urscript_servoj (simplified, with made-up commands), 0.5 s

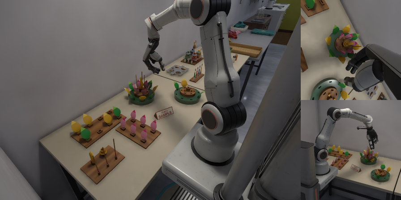R joints 25 20 92 -27 62 -57, 566 -300 239, -41 -41 -81, 85 14 -50, 21, tips 21 46 177, 33 87 178, 9 88 178, -14 57 93, -30 56 85. Torso joints 551. Base. Camera -41 508 698, 53 -62 -57, -76 -65 -1
servoj([0.4324, 0.3507, 1.5972, -0.4719, 1.0818, -0.9954])
rq_move(216)
set_thumb([0.021, 0.046, 0.177])
set_index([0.033, 0.087, 0.178])
set_middle([0.009, 0.088, 0.178])
set_ring([-0.014, 0.057, 0.093])
set_little([-0.030, 0.056, 0.085])
set_torso([0.551])
set_base([0.000, 0.000, 0.0000])

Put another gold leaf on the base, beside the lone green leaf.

servoj([0.1771, 0.2913, 1.6806, -0.5679, 1.1260, -0.7021])
rq_move(217)
set_thumb([0.021, 0.045, 0.177])
set_index([0.033, 0.087, 0.179])
set_little([-0.030, 0.056, 0.084])
